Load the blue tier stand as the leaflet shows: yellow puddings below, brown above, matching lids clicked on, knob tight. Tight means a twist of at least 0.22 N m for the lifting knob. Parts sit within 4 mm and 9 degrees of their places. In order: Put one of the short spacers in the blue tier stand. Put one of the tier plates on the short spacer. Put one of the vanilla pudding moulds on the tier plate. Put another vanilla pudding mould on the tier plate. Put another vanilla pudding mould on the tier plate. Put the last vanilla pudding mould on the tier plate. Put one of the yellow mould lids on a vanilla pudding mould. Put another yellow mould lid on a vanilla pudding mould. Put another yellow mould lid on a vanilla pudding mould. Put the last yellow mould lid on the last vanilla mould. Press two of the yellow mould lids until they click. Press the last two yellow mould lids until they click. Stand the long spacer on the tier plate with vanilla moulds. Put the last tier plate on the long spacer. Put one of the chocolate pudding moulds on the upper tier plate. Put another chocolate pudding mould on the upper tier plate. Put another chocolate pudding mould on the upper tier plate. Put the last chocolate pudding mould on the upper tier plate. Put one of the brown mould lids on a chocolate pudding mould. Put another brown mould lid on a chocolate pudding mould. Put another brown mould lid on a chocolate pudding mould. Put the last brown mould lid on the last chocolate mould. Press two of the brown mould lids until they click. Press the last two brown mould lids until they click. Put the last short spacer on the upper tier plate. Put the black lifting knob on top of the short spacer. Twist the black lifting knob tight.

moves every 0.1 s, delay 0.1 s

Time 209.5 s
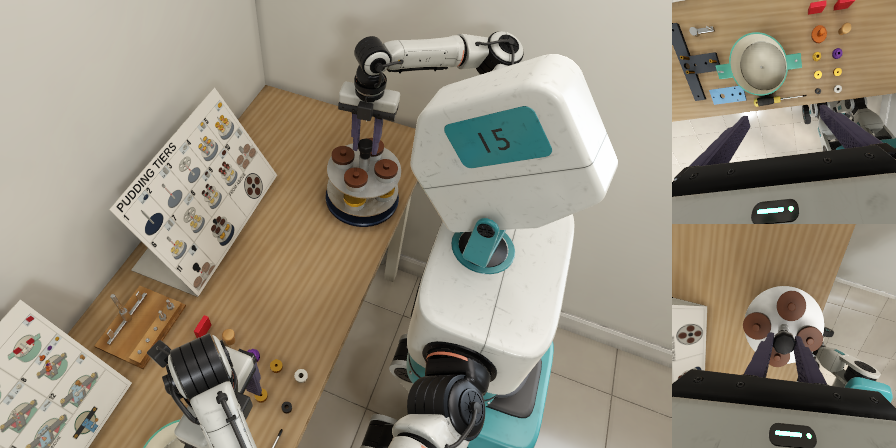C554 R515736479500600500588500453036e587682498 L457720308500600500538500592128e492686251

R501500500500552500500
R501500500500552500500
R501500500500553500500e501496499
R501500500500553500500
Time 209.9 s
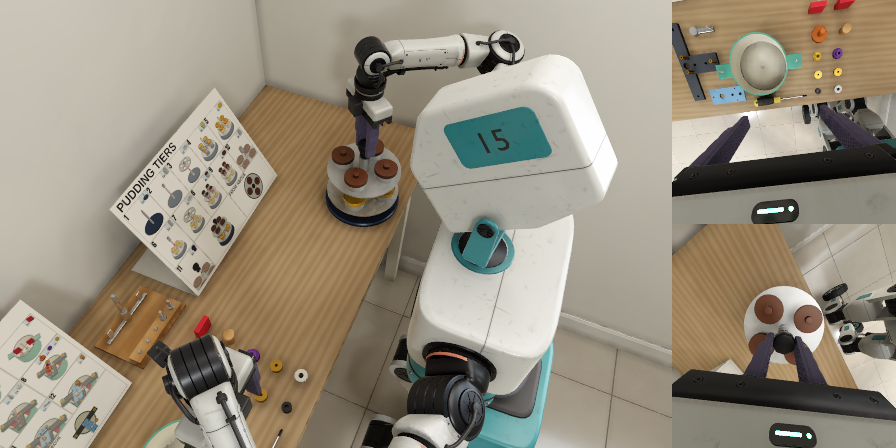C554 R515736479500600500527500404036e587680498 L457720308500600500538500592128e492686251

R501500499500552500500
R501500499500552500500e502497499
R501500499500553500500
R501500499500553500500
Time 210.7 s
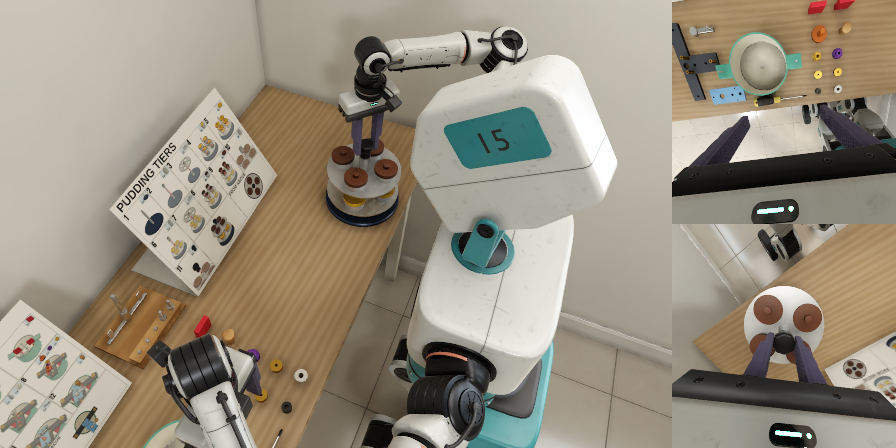C554 R515736479500600500403500478036e588678497 L457720308500600500538500592128e492686251

R500500499500552500500e501493498
R500500499500552500500
R500500499500551500500
R500500499500535500500
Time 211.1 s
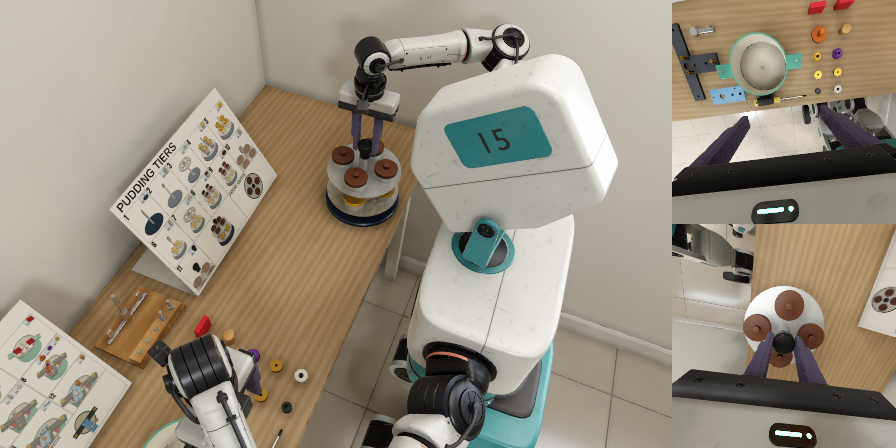C554 R515736479500600500416500555036e588676496 L457720308500600500538500592128e492686251

hold
R500500499500502500500
hold
R500500499500500500512
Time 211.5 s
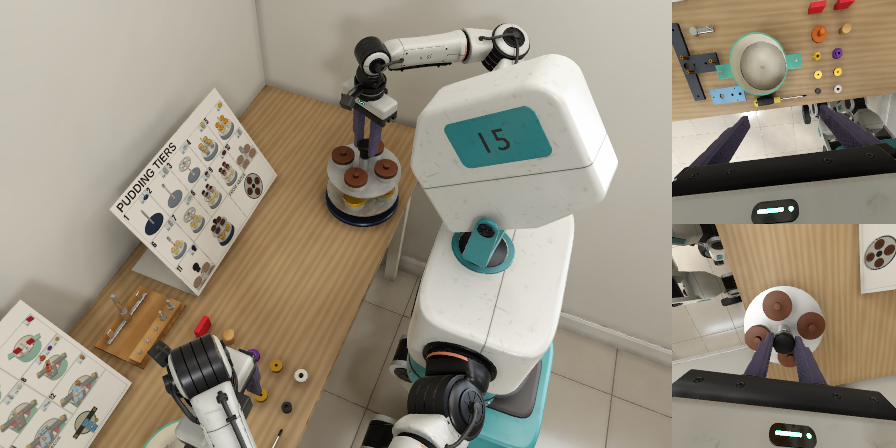C554 R515736479500600500430500571036e588675496 L457720308500600500538500592128e492686251

hold
hold
hold
R500500500500498500500
R500500500500481500500
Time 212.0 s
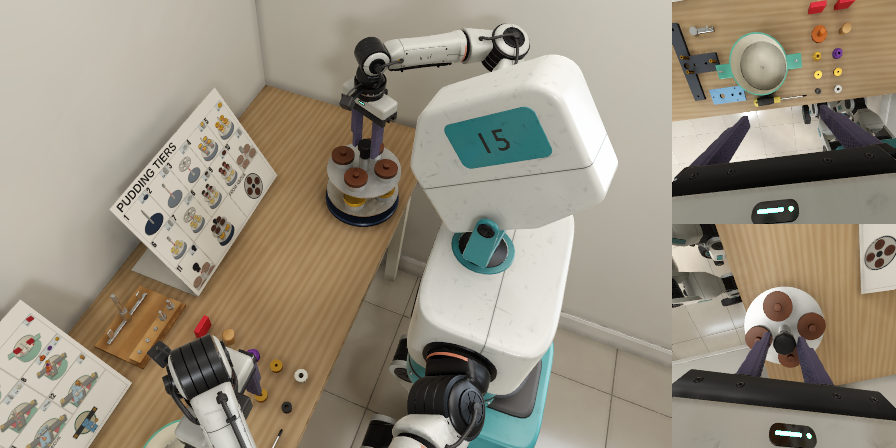C554 R515736479500600500429500571048e588675496 L457720308500600500538500592128e492686251

R500500500500460500500e500502501
R500500500500450500500
R500500500500448500500
R500500501500448500500e500503501
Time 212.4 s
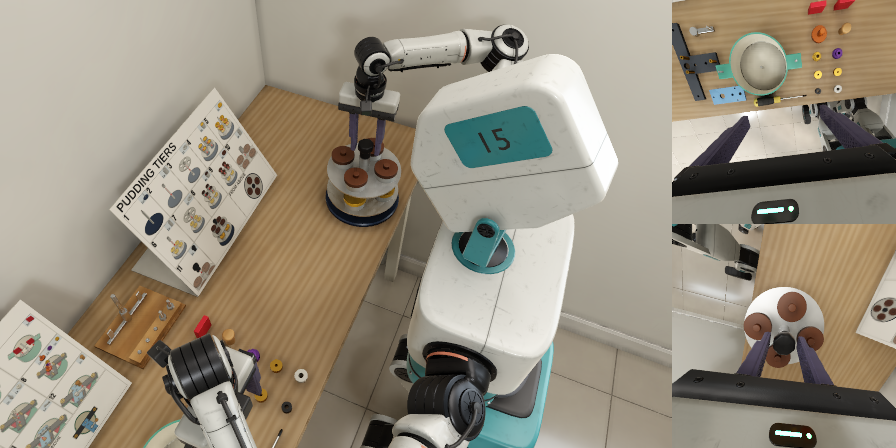C554 R515736479500600500400500509048e588677497 L457720308500600500538500592128e492686251

R500500501500448500500
R500500500500448500500
R500500500500447500500e500503501
R500500500500447500500
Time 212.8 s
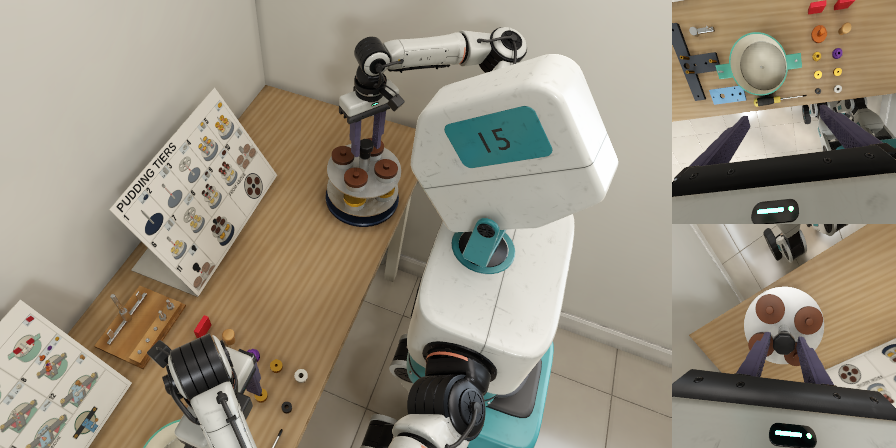C554 R515736479500600500425500434048e588678497 L457720308500600500538500592128e492686251

R500500500500448500500
R500500500499448500500e500501500
R500500500499447500500
R500500500500447500500
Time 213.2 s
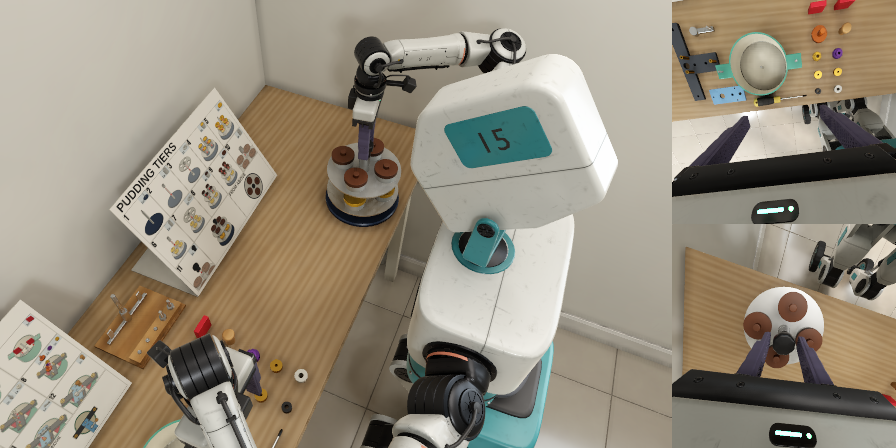C554 R515736479500600500496500400048e587679497 L457720308500600500538500592128e492686251

R500501500500448500500
R500500500500448500500
R500500500500448500500e500500500
R500500500500447500500
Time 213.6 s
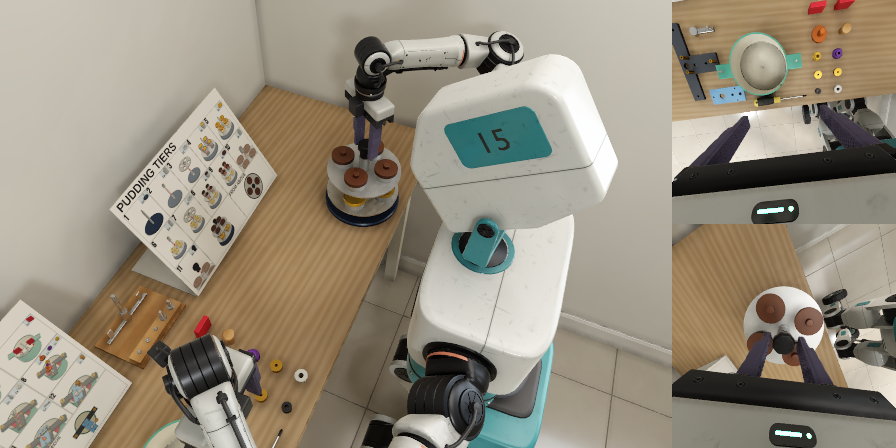C554 R515736479500600500569500428048e587681498 L457720308500600500538500592128e492686251

R500499500500447500500
R500500500500448500500
R500500500500448500500e500500500
R500500500500448500500
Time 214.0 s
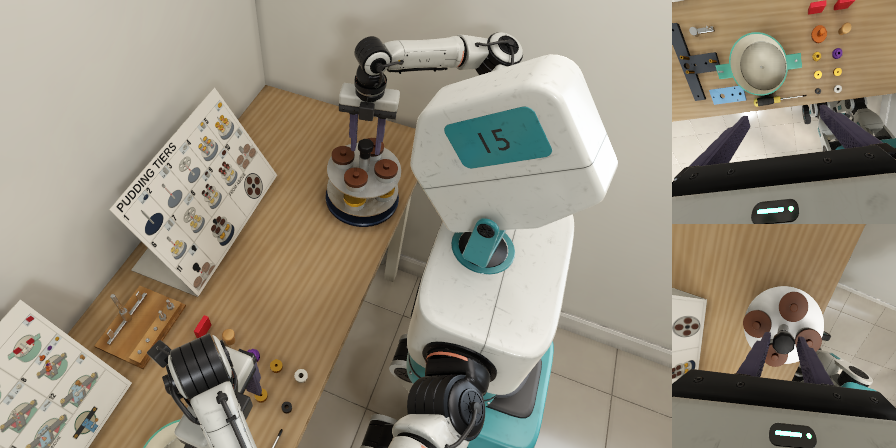C554 R515736479500600500600500500048e587682498 L457720308500600500538500592128e492686251

R500500500500449500500
R500501500500465500500
R500500500500487500500
hold
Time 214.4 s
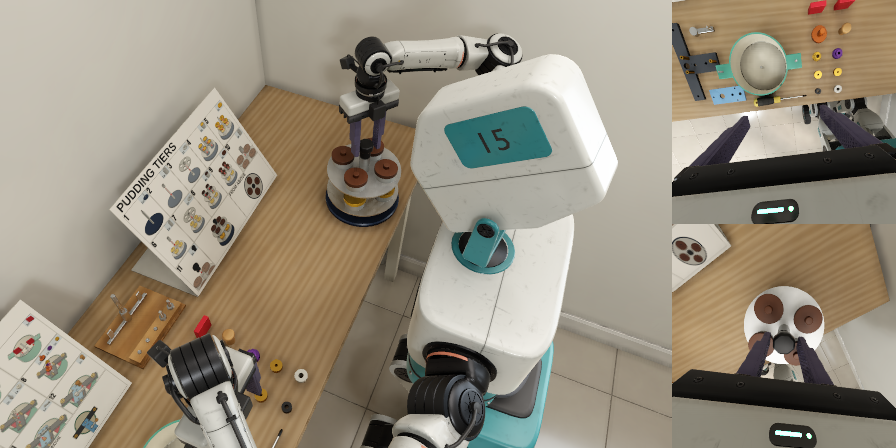C554 R515736479500600500587500549048e587683498 L457720308500600500538500592128e492686251

R500500500500500500460
R500500500500500500460
R500500500500500500460
R500500500500500500460
R500500500500502500490
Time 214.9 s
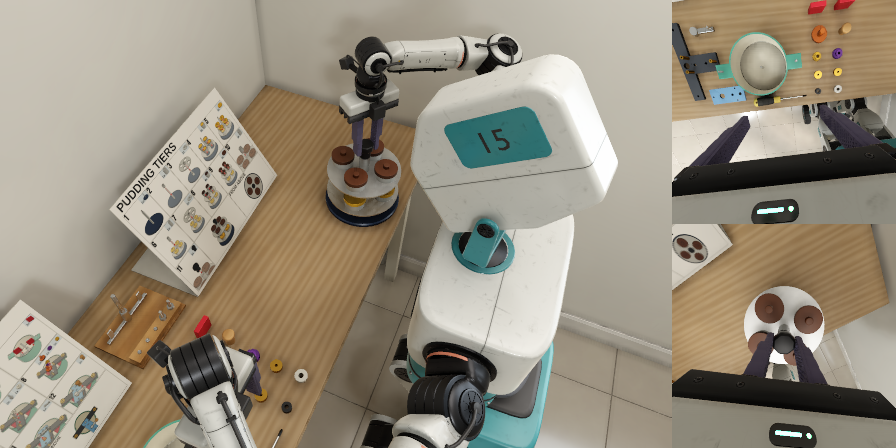C554 R515736479500600500587500549036e587683498 L457720308500600500538500592128e492686251

R500500500500518500490
R500500500500539500490e500496499
R500500500500550500500
R500500500500552500500
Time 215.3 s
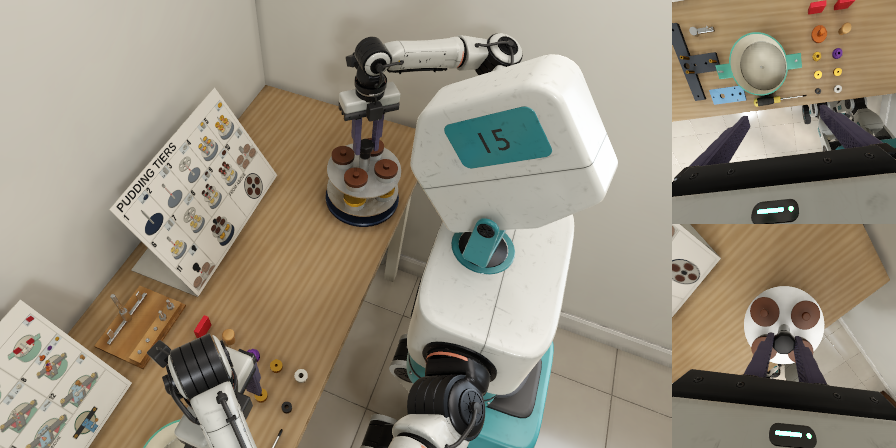C554 R515736479500600500599500512036e587682498 L457720308500600500538500592128e492686251

R500500500500553500500e500497499
R501500500500553500500
R501500500500552500500
R501500500500552500500e501496499
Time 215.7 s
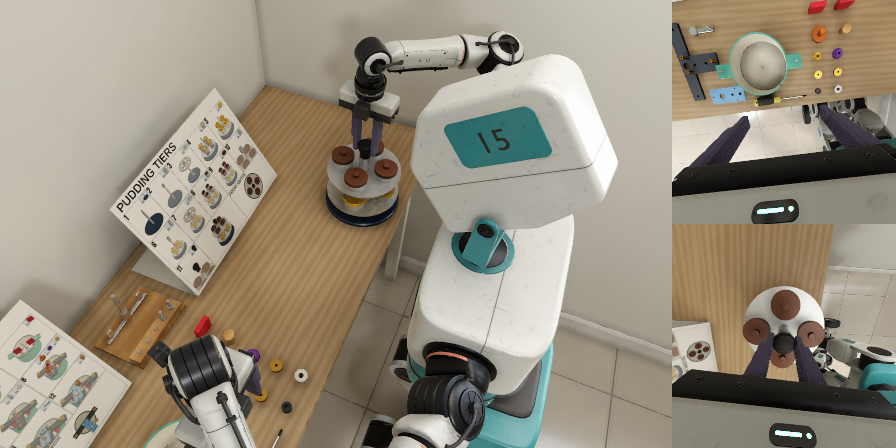C554 R515736479500600500577500436036e587681498 L457720308500600500538500592128e492686251

R501500500500553500500
R501500500500553500500
R501500500500553500500e501497499
R501500499500552500500
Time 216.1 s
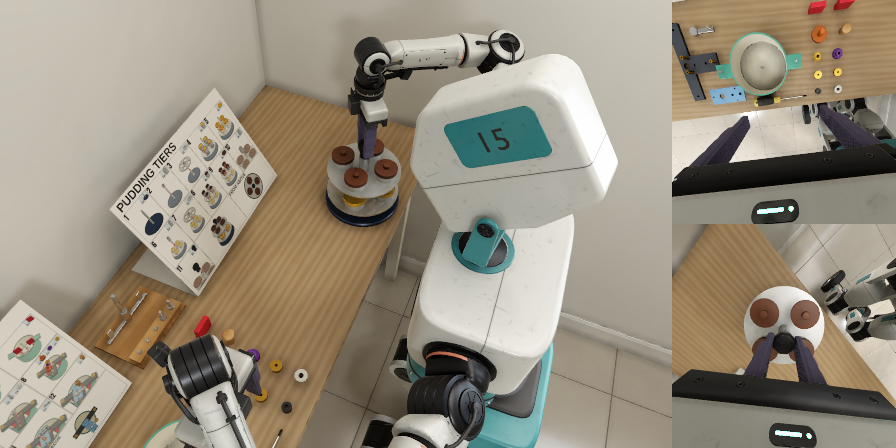C554 R515736479500600500507500400036e587680497 L457720308500600500538500592128e492686251

R501500499500552500500
R501500499500553500500e502496499
R501500499500553500500
R501500499500552500500
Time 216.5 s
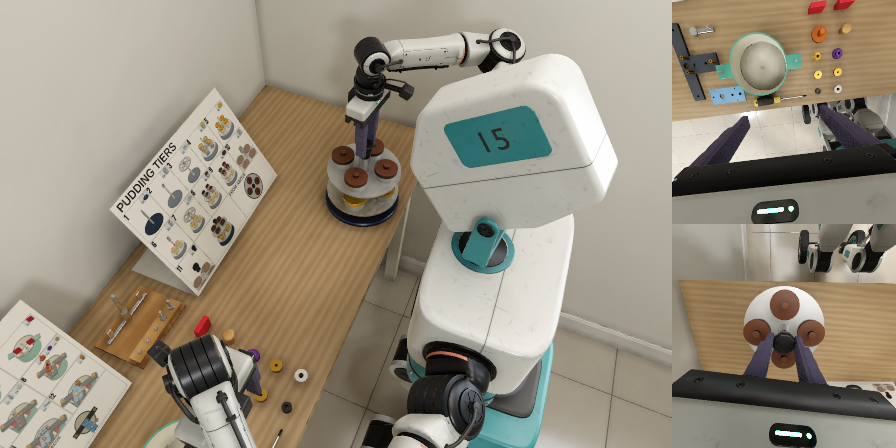C554 R515736479500600500432500426036e588678497 L457720308500600500538500592128e492686251

R501500499500552500500e502495498
R501500499500553500500
R501500499500553500500
R501500499500552500500
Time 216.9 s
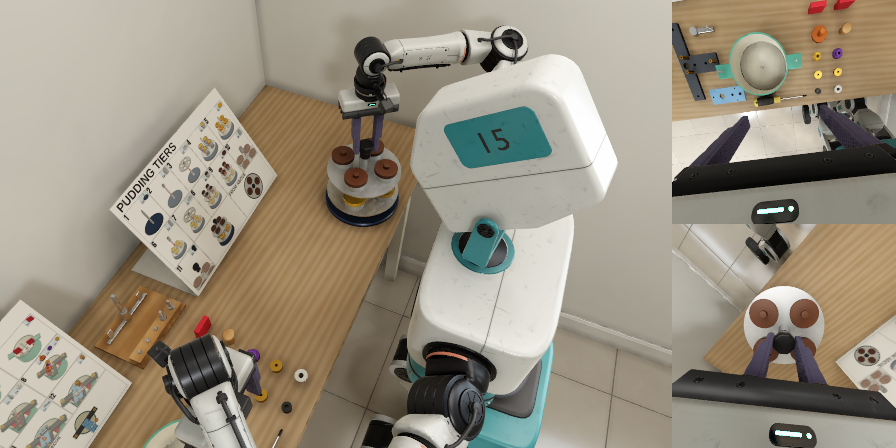C554 R515736479500600500400500498036e588677496 L457720308500600500538500592128e492686251

R500500499500552500500e501495498
R500500499500551500500
R500500499500534500500
R500500499500513500500
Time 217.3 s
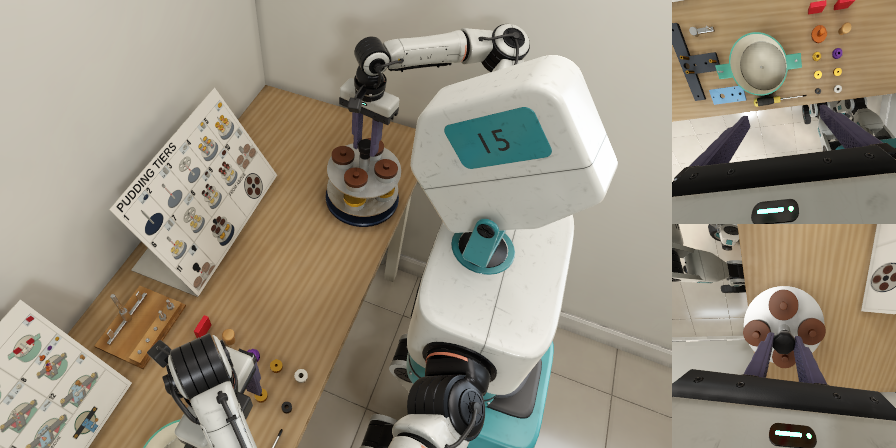C554 R515736479500600500426500567036e588676496 L457720308500600500538500592128e492686251

hold
hold
R500500499500500500512
hold
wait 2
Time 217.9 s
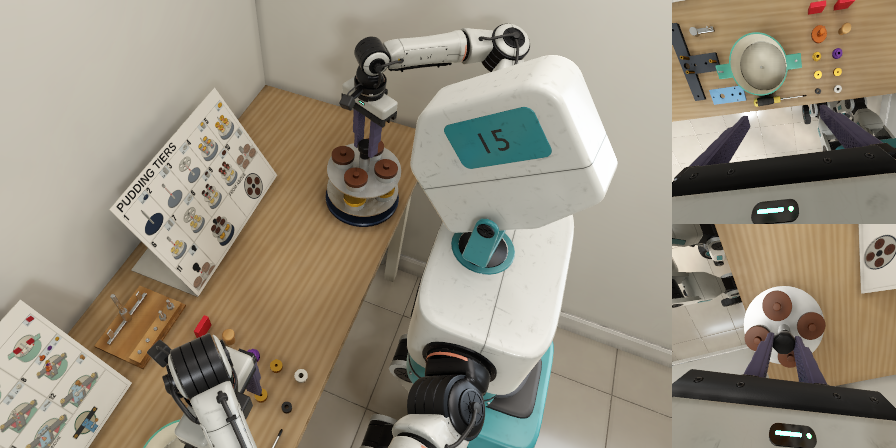C554 R515736479500600500430500572036e588676496 L457720308500600500538500592128e492686251

hold
hold
R500500500500491500500
R500500500500471500500
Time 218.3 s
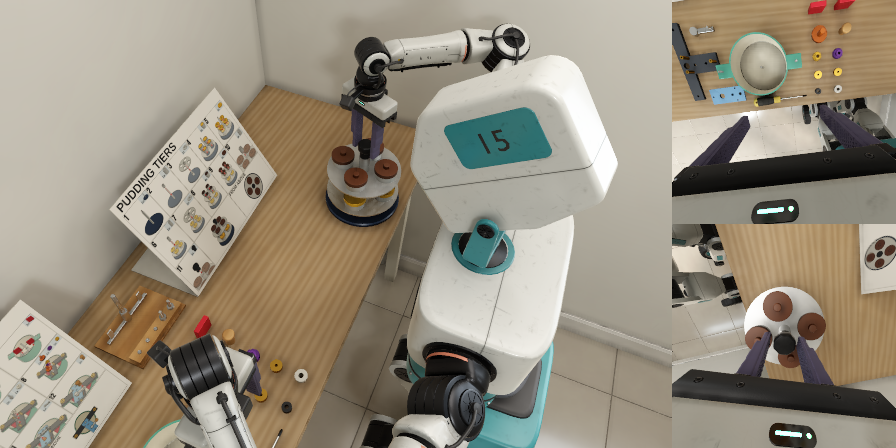C554 R515736479500600500429500570048e588676496 L457720308500600500538500592128e492686251

R500500500500454500500e500502501
R500500501500448500500
R500500500500447500500
R500500500500448500500e500503501
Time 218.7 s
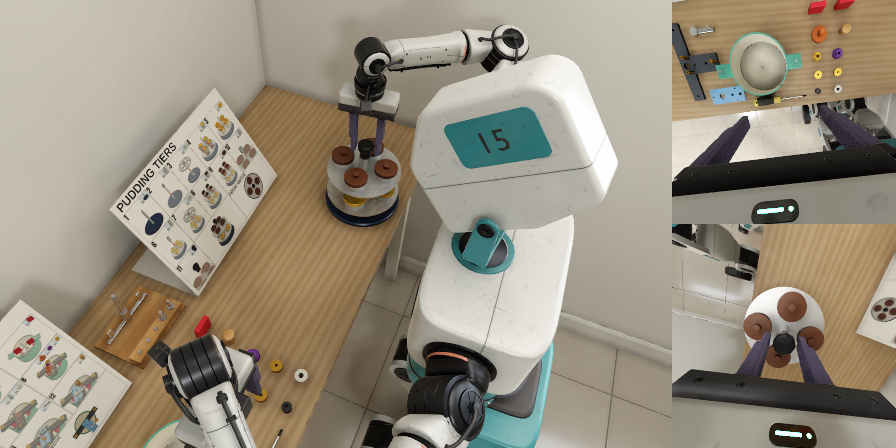C554 R515736479500600500400500509048e588677497 L457720308500600500538500592128e492686251

R500500500500448500500
R500500500500447500500
R500500500500447500500e500503501
R500500500500448500500
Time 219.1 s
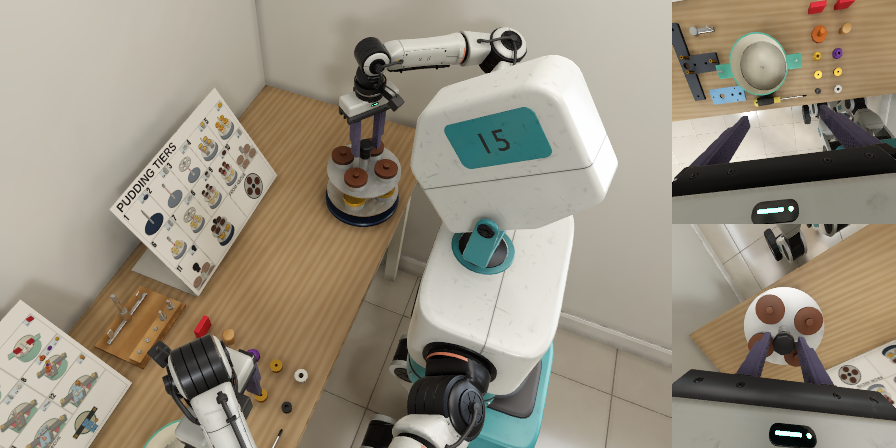C554 R515736479500600500425500434048e587679497 L457720308500600500538500592128e492686251

R500500500500448500500
R500500500499448500500e501502501
R500500500499448500500
R500500500500447500500
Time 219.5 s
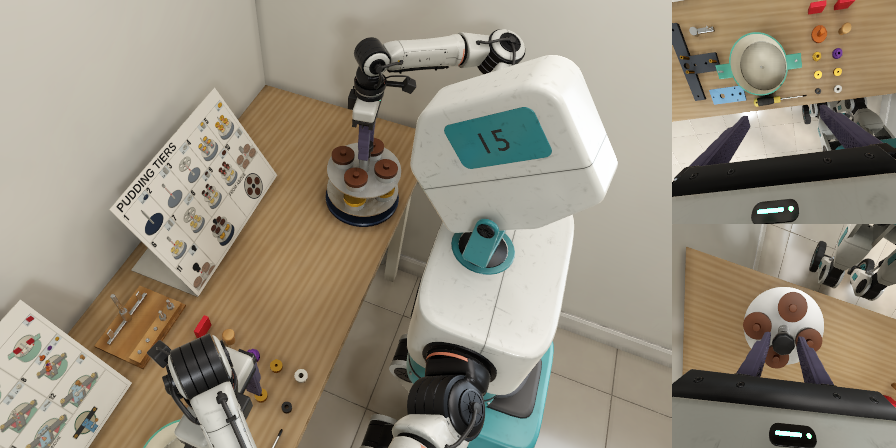C554 R515736479500600500495500400048e587680497 L457720308500600500538500592128e492686251

R500500500500447500500
R500500500500448500500e500501500
R500500500500448500500
R500500500500447500500
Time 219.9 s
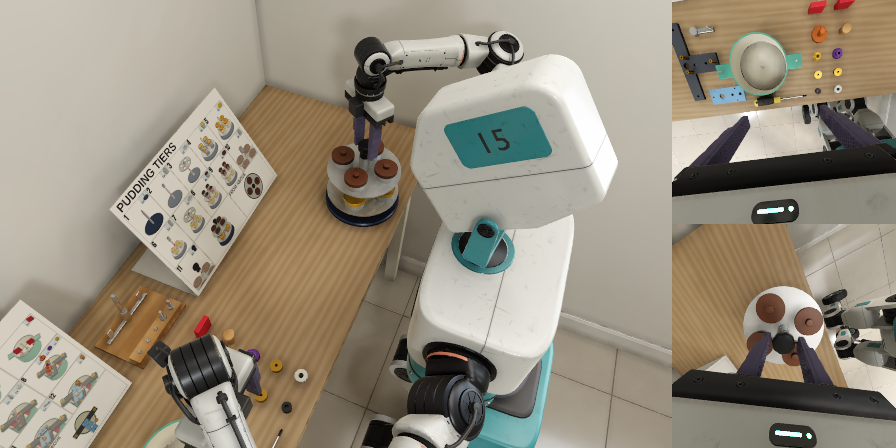C554 R515736479500600500569500428048e587681498 L457720308500600500538500592128e492686251

R500500501500448500500
R500500500500448500500e500500500
R500500500500447500500
R500500500500447500500
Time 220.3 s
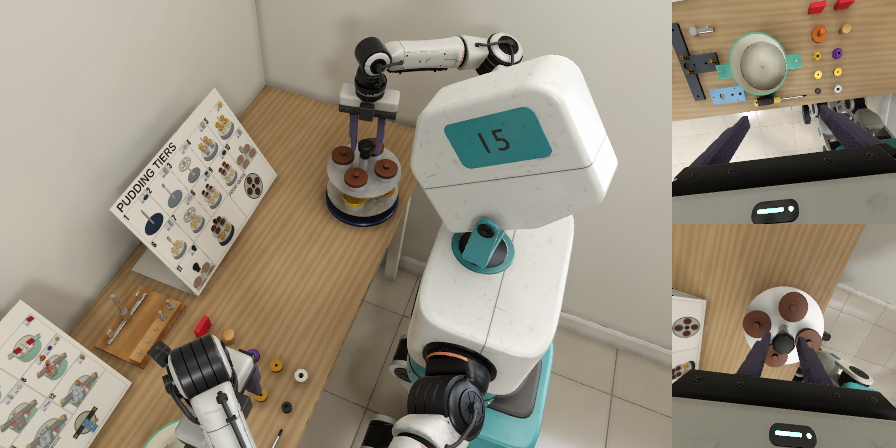C554 R515736479500600500600500500048e587682498 L457720308500600500538500592128e492686251

R500501500500456499500
R500500500500477500500
R500500500500494500500
hold
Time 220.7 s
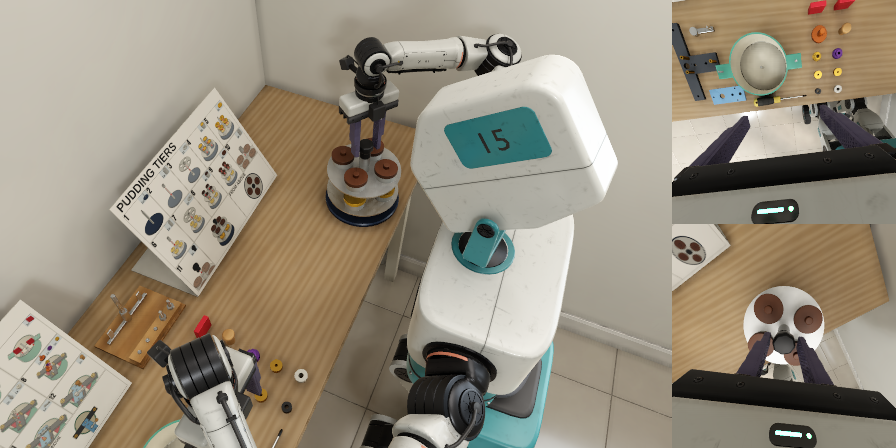C554 R515736479500600500587500549048e587684498 L457720308500600500538500592128e492686251

R500500500500500500460
R500500500500500500460
R500500500500500500460
hold
R500500500500500500490
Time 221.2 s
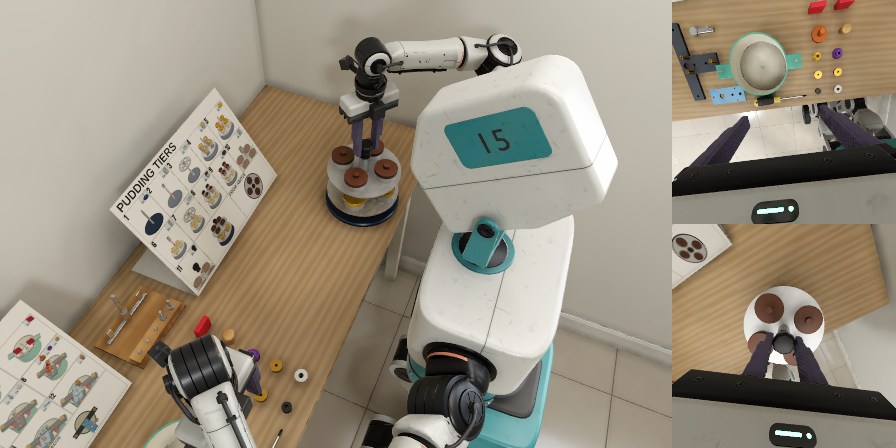C554 R515736479500600500587500549036e587684498 L457720308500600500538500592128e492686251

R500500500500500500490
R500500500500509500490
R500500500500529500500e501495499
R500500500500546500500
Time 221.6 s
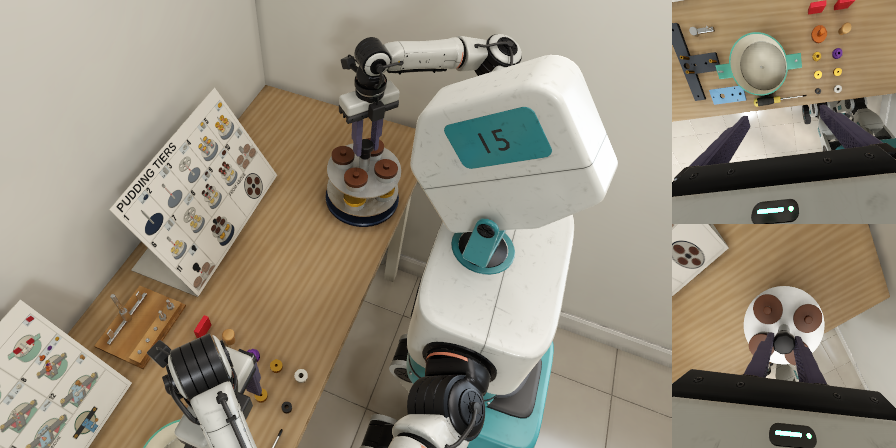C554 R515736479500600500595500530036e587683498 L457720308500600500538500592128e492686251

R500500500500552500500
R500500500500552500500
R500500500500552500500e501496499
R501500500500553500500
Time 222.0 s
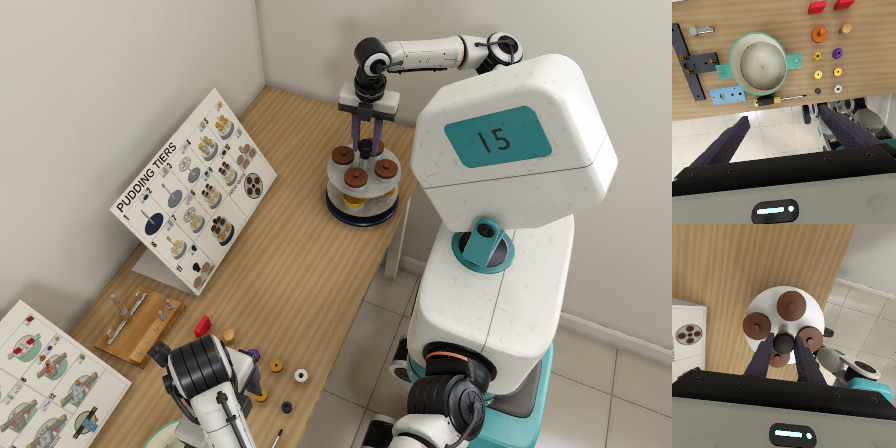C554 R515736479500600500588500453036e587682498 L457720308500600500538500592128e492686251

R501500500500553500500
R501500500500552500500e501497499
R501500500500552500500
R501500500500553500500
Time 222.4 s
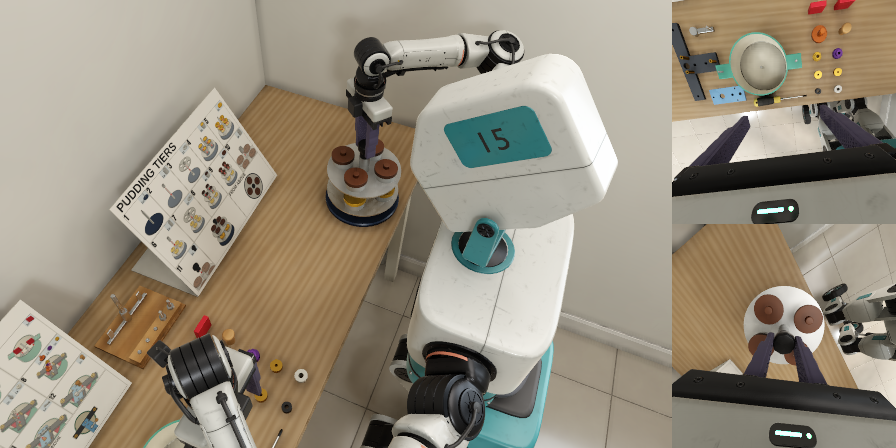C554 R515736479500600500527500404036e587680498 L457720308500600500538500592128e492686251

R501500500500553500500e502497499
R501500499500553500500
R501500499500552500500
R501500499500552500500e501496499
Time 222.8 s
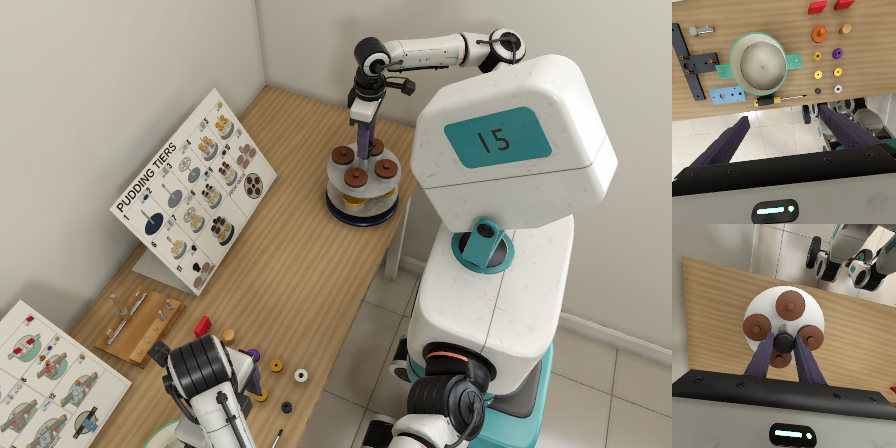C554 R515736479500600500449500414036e587679497 L457720308500600500538500592128e492686251

R501500499500553500500
R501500499500553500500
R501500499500552500500e501496498
R501500499500552500500
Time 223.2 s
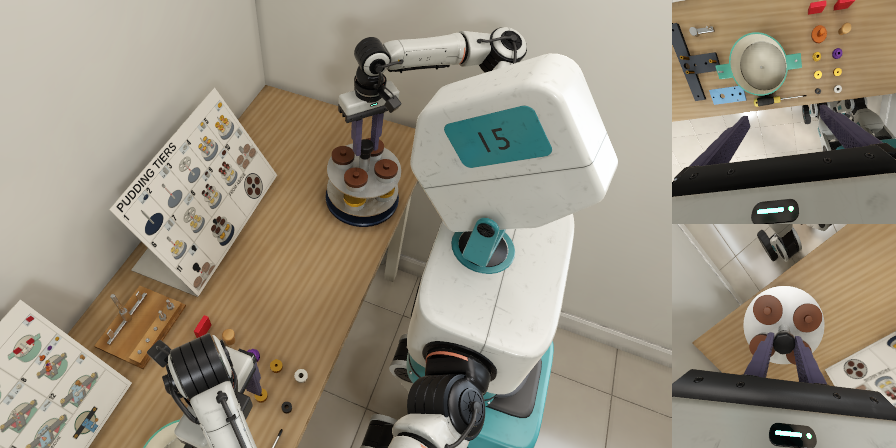C554 R515736479500600500405500468036e588678497 L457720308500600500538500592128e492686251

R501500499500553500500
R500500499500553500500e501495499
R500500499500552500500
R500500499500544500500
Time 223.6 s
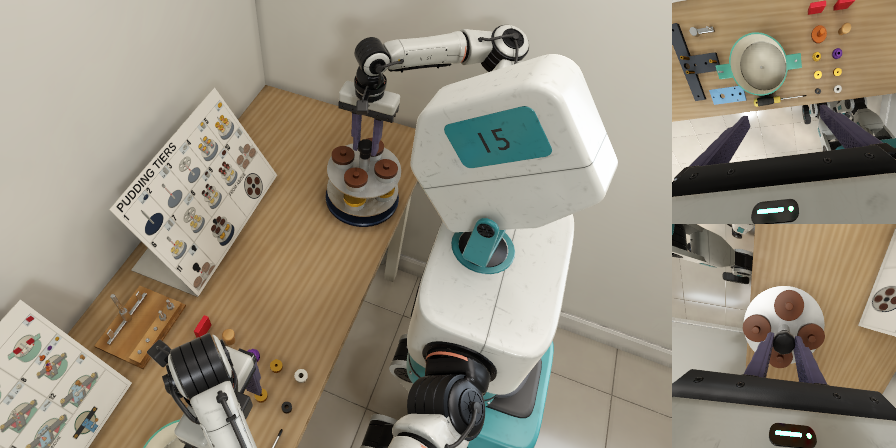C554 R515736479500600500417500555036e588676496 L457720308500600500538500592128e492686251

R500500499500523500500
R500500499500506500500
hold
R500500499500500500500
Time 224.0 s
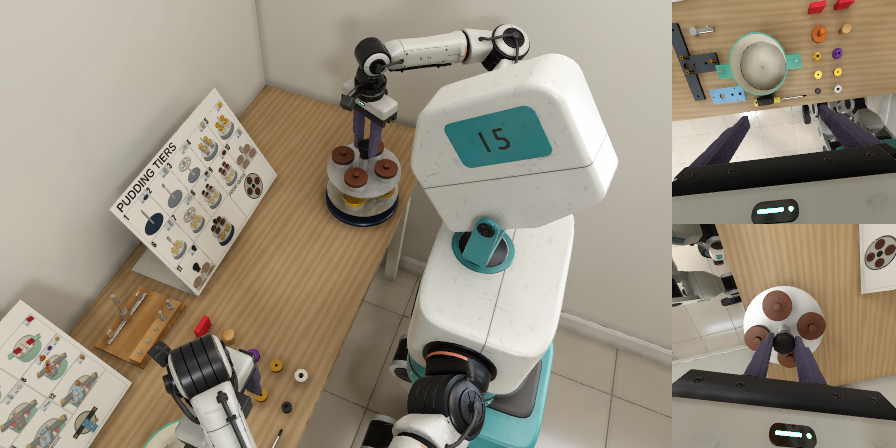C554 R515736479500600500430500571036e588676496 L457720308500600500538500592128e492686251

hold
R500500499500500500512
hold
hold
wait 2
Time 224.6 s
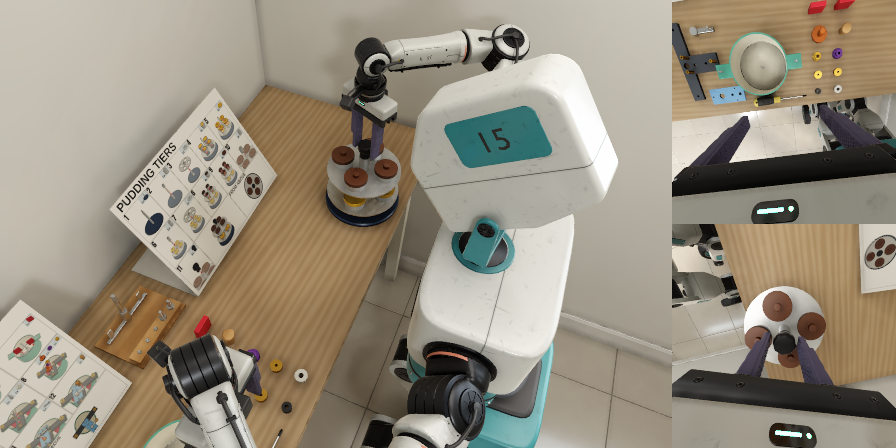C554 R515736479500600500430500572048e588676496 L457720308500600500538500592128e493686251

hold
R500500500500491500500
R500500500500471500500e500500500
R500500500500455500500
R500500500500450500500
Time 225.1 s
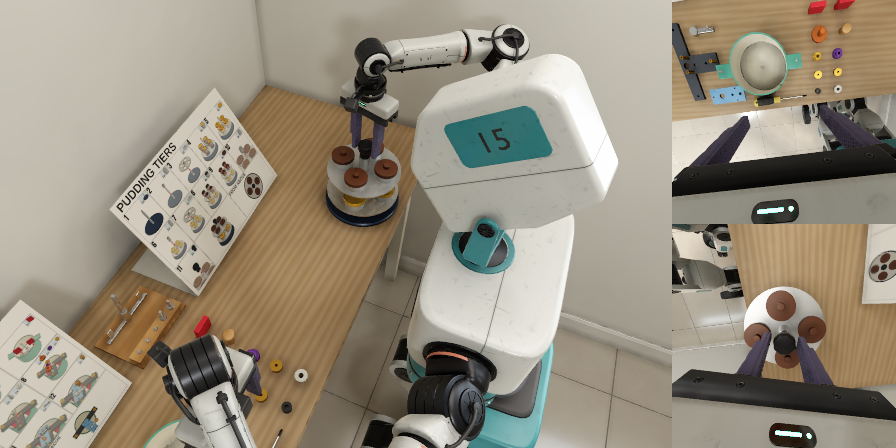C554 R515736479500600500412500548048e588676496 L457720308500600500538500592128e492686251

R500500500500449500500
R500500501500448500500e500502500
R500500501500448500500
R500499500500449500500
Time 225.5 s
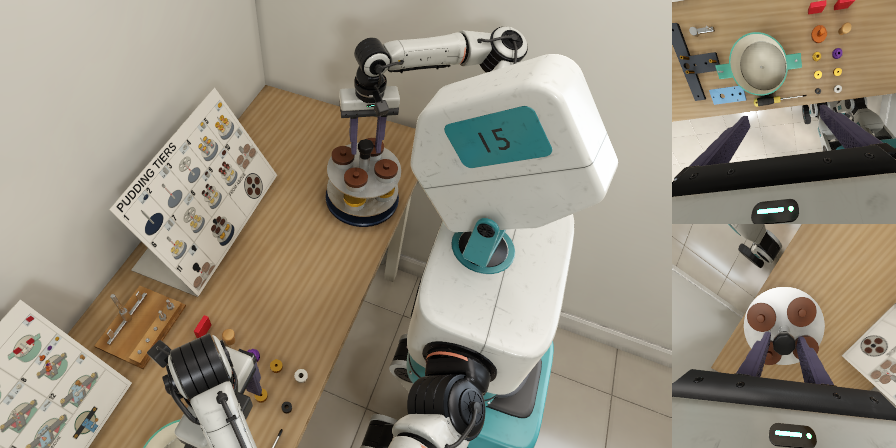C554 R515736479500600500404500471048e588678497 L457720308500600500538500592128e492686251

R500500500500449500500
R500500500500449500500e500501501
R500500500500449500500
R500500500500448500500
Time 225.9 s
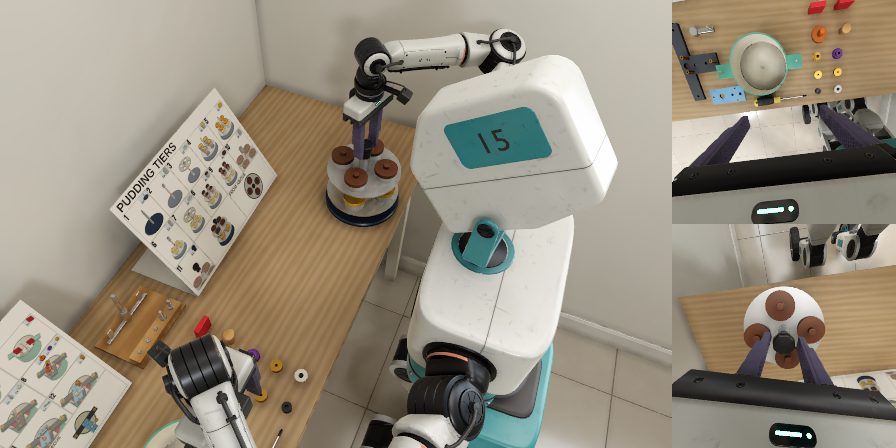C554 R515736479500600500453500412048e587679497 L457720308500600500538500592128e492686251

R500501500500448500500
R500500500500449500500e500501500
R500500500500449500500
R500499500500449500500
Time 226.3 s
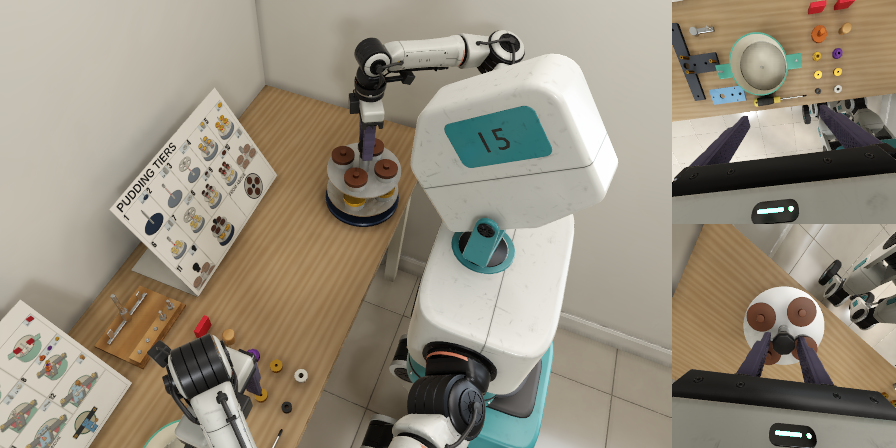C554 R515736479500600500530500405048e587681498 L457720308500600500538500592128e492686251

R500500500500449500500
R500500500500449500500e499500500
R500500500500448499500
R500500500500448500500
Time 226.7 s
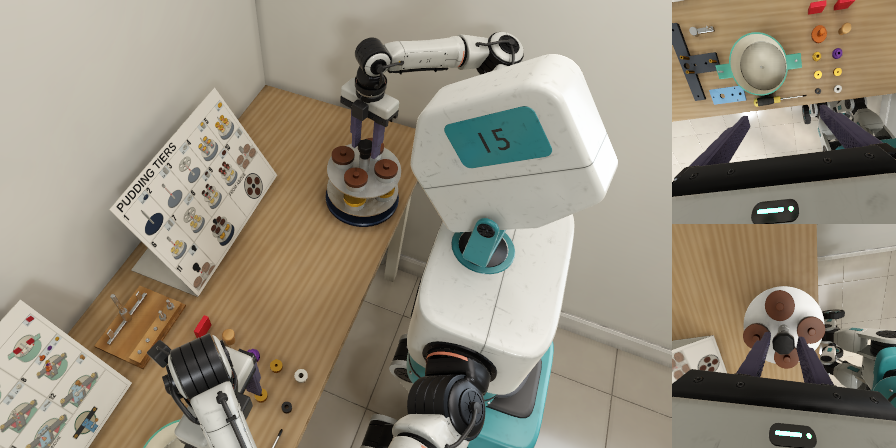C554 R515736479500600500589500454048e587682498 L457720308500600500538500592128e492686251

R500501500500449500500
R500500500500449500500e499501500
R500500500500449499500
R500500500500449499500
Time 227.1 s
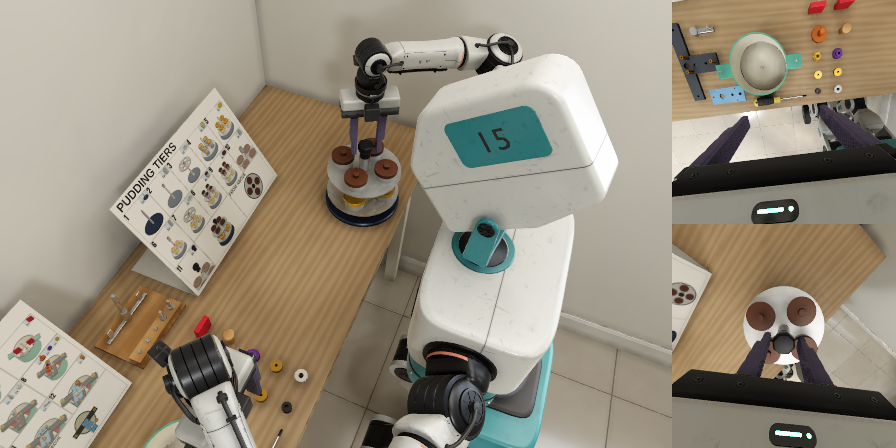C554 R515736479500600500595500531048e587683498 L457720308500600500538500592128e492686251

R500500500500457500500
R500500500500477500500
hold
hold
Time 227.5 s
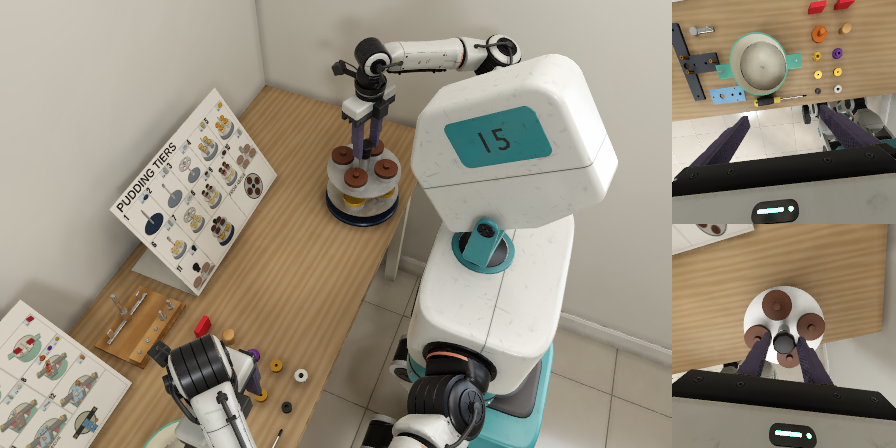C554 R515736479500600500569500573048e586684499 L457720308500600500538500592128e492686251

R500500500500500500460
R500500500500500500460
R500500500500500500460
hold
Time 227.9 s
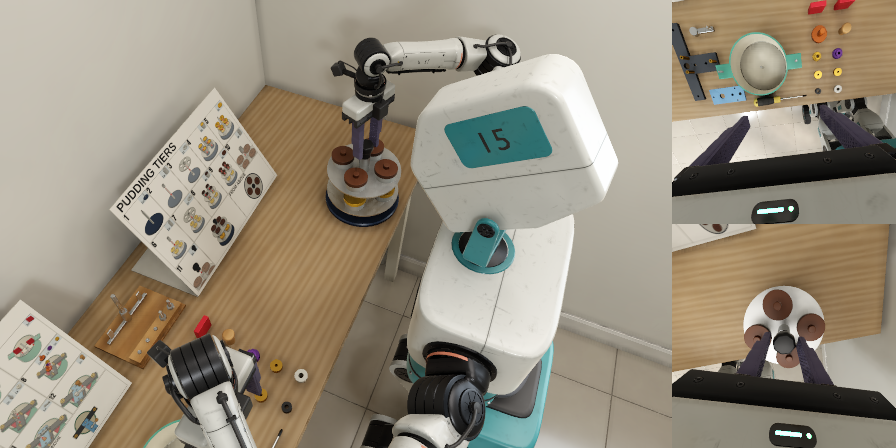C554 R515736479500600500568500573037e586684499 L457720308500600500538500592128e492686251

R500500500500500500490
R500500500500500500490
R500500500500509500490e502496499
R500500500500529500500
R500500500500546500500
